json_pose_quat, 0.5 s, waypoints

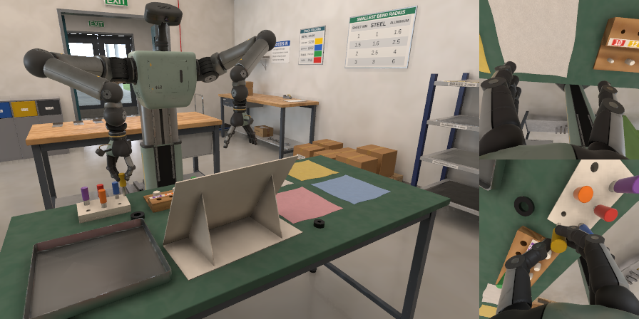R 457 -309 140, 0 0 -100, -80 -61 0, 18, tips 0 -19 144, 23 3 144, 0 17 147, -23 77 145. L 427 228 195, 0 0 -100, 0 -100 0, 126, tips 0 76 145, 23 -74 147, 0 -74 147, -23 -74 147. Base. Camera 1600 -456 537, -82 48 -30, 50 86 0
{"right": {"position": [0.457, -0.309, 0.140], "rotation": [0.000, 0.896, -0.444, 0.000], "gripper": 0.018, "thumb": [0.000, -0.019, 0.144], "index": [0.023, 0.003, 0.144], "middle": [0.000, 0.017, 0.147], "ring": [-0.023, 0.077, 0.145]}, "left": {"position": [0.427, 0.228, 0.195], "rotation": [0.000, -1.000, 0.000, 0.001], "gripper": 0.126, "thumb": [0.000, 0.076, 0.145], "index": [0.023, -0.074, 0.147], "middle": [0.000, -0.074, 0.147], "ring": [-0.023, -0.074, 0.147]}, "base": [0.000, 0.000, 0.000]}

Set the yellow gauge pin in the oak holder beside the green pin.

{"right": {"position": [0.457, -0.107, 0.147], "rotation": [0.005, 0.840, -0.543, 0.000], "gripper": 0.003, "thumb": [0.000, -0.010, 0.141], "index": [0.023, 0.001, 0.144], "middle": [0.000, 0.006, 0.143], "ring": [-0.023, 0.078, 0.145]}, "left": {"position": [0.427, 0.229, 0.195]}}
